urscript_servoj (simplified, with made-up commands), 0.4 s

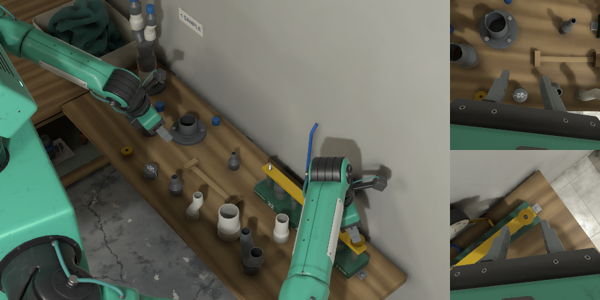R joints 59 20 -62 77 -140 88 64, 735 -126 918, 33 -9 -94, -30 -95 -1, 50. L joints 45 75 -71 125 -137 62 64, 493 373 899, 43 2 -90, 8 -100 1, 50. Torso joints 706. Base. Camera 49 -854 2190, 31 61 -73, 89 -46 -1
right: servoj([1.0341, 0.3464, -1.0881, 1.3425, -2.4394, 1.5411, 1.1257])
right: rq_move(140)
left: servoj([0.7815, 1.3147, -1.2387, 2.1822, -2.3895, 1.0861, 1.1127])
left: rq_move(139)
set_torso([0.706])
set_base([0.000, 0.000, 0.0000])

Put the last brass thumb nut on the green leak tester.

right: servoj([1.0343, 0.3457, -1.0883, 1.3401, -2.4394, 1.5402, 1.1248])
left: servoj([0.6262, 1.5181, -1.2893, 2.2429, -2.5278, 0.9172, 1.2919])
set_base([0.000, 0.000, -0.0001])
